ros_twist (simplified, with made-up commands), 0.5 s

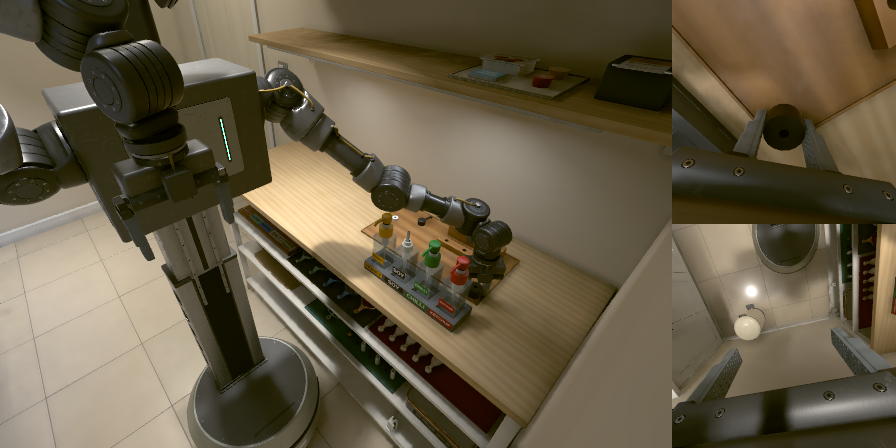R 373 -103 510, 0 0 -100, 0 100 0, 110. L 550 564 22, 0 0 -100, 74 67 0, 42. Base. Camera 809 -196 819, -60 51 -61, 66 75 -2

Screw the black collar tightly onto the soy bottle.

right_twist: {linear: {x: 0.000, y: 0.000, z: 0.000}, angular: {x: 0.00, y: 0.00, z: 0.00}}
right_gripper: {position: 0.110}
left_twist: {linear: {x: 0.008, y: 0.004, z: 0.050}, angular: {x: -0.02, y: 0.03, z: 0.21}}
left_gripper: {position: 0.032}
cmd_vel: {linear: {x: 0.000, y: 0.000}, angular: {z: 0.000}}
